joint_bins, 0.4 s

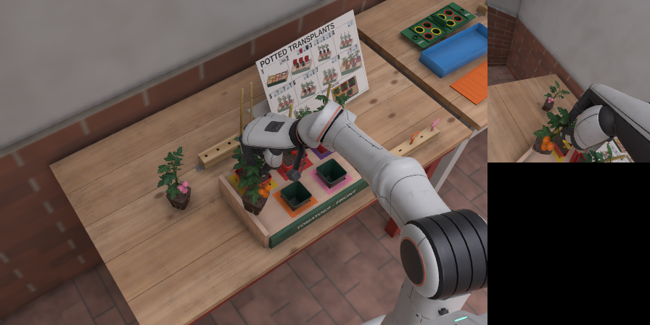R joints 8 2 119 39 43 -90, 593 43 1106, 7 4 -100, 81 57 8, 0, tips 22 54 177, 24 76 178, 9 64 89, -14 61 79, -31 59 72. Torso joints 595. Base. Camera -43 339 2119, 54 -22 -82, -37 -93 0

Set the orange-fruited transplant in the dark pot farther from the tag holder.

155 134 127 136 111 143 0 128 128 128 128 128 128 128 128 128 128 128 128 128 128 128 128 128 128 128
